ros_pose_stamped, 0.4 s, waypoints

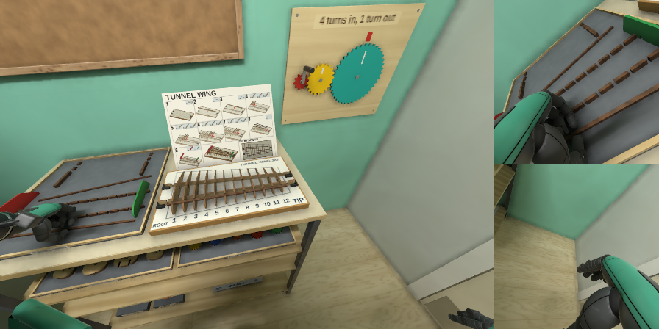R 301 -432 711, 0 0 -100, 100 0 0, 96, tips 15 -12 123, 21 106 124, 4 106 125, -13 107 122, -28 104 102. L 257 603 855, 4 2 -100, -89 -45 -5, 4, tips 17 -33 106, 18 -61 108, 6 -43 74, -10 -40 66, -21 -39 60. Base. Head 15 30. Camera 154 24 1281, 74 23 -63, 26 -96 -4
right_pose: {position: {x: 0.3011, y: -0.4324, z: 0.7111}, orientation: {x: 0.707, y: 0.707, z: 0.000, w: 0.002}}
right_gripper: {position: 0.0960}
right_thumb: {thumb_x: 0.0150, thumb_y: -0.0121, thumb_z: 0.1230}
right_index: {index_x: 0.0211, index_y: 0.1057, index_z: 0.1242}
right_middle: {middle_x: 0.0040, middle_y: 0.1063, middle_z: 0.1253}
right_ring: {ring_x: -0.0125, ring_y: 0.1067, ring_z: 0.1216}
right_little: {little_x: -0.0281, little_y: 0.1044, little_z: 0.1022}
left_pose: {position: {x: 0.2575, y: 0.6030, z: 0.8548}, orientation: {x: -0.852, y: 0.522, z: -0.013, w: 0.021}}
left_gripper: {position: 0.0040}
left_thumb: {thumb_x: 0.0172, thumb_y: -0.0332, thumb_z: 0.1061}
left_index: {index_x: 0.0181, index_y: -0.0612, index_z: 0.1079}
left_middle: {middle_x: 0.0061, middle_y: -0.0433, middle_z: 0.0742}
left_ring: {ring_x: -0.0099, ring_y: -0.0401, ring_z: 0.0657}
left_little: {little_x: -0.0214, little_y: -0.0388, little_z: 0.0595}
base: {forward: 0.0000, left: 0.0000, turn_left: 0.000}
head: {pan: 0.270, tilt: 0.531}

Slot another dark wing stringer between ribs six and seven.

right_thumb: {thumb_x: 0.0149, thumb_y: -0.0120, thumb_z: 0.1231}
right_index: {index_x: 0.0211, index_y: 0.1056, index_z: 0.1243}
right_ring: {ring_x: -0.0126, ring_y: 0.1067, ring_z: 0.1216}
left_pose: {position: {x: 0.2575, y: 0.6030, z: 0.8515}, orientation: {x: -0.852, y: 0.522, z: -0.012, w: 0.022}}
left_gripper: {position: 0.0042}
left_thumb: {thumb_x: 0.0169, thumb_y: -0.0330, thumb_z: 0.1061}
left_index: {index_x: 0.0182, index_y: -0.0613, index_z: 0.1079}
left_middle: {middle_x: 0.0060, middle_y: -0.0436, middle_z: 0.0748}
left_ring: {ring_x: -0.0094, ring_y: -0.0402, ring_z: 0.0657}
left_little: {little_x: -0.0205, little_y: -0.0389, little_z: 0.0593}
